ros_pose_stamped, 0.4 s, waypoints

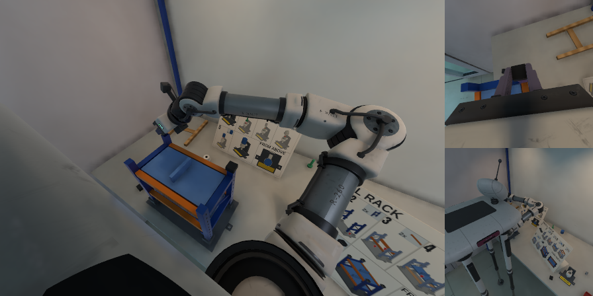R 485 441 309, -4 73 -68, 100 0 -5, 28. Base. Head 32 46. Camera 239 42 641, 59 36 -72, 52 -85 0
pose: {position: {x: 0.4854, y: 0.4411, z: 0.3091}, orientation: {x: -0.655, y: -0.641, z: -0.265, w: 0.298}}
gripper: {position: 0.0281}
base: {forward: 0.0000, left: 0.0000, turn_left: 0.000}
head: {pan: 0.551, tilt: 0.800}

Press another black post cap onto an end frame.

pose: {position: {x: 0.4867, y: 0.4425, z: 0.3013}, orientation: {x: -0.668, y: -0.643, z: -0.233, w: 0.294}}
gripper: {position: 0.0011}
base: {forward: 0.0000, left: -0.0002, turn_left: 0.000}
